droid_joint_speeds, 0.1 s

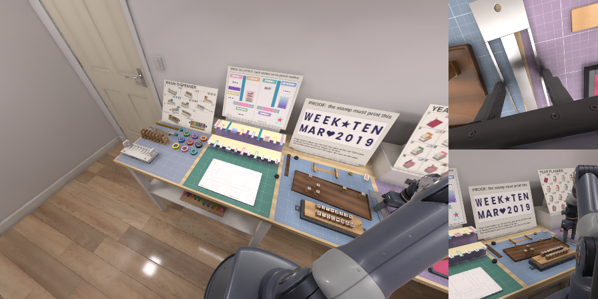R joints 42 65 50 0 65 136, 517 -407 6, 1 0 -100, 4 -100 0, 57. Torso joints 465. Base. Camera 17 180 686, 65 24 -72, 35 -94 0

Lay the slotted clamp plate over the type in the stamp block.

[0.00, -0.05, 0.00, -0.01, 0.04, 0.01, 0.57, 0.000, 0.000, 0.000, 0.00]
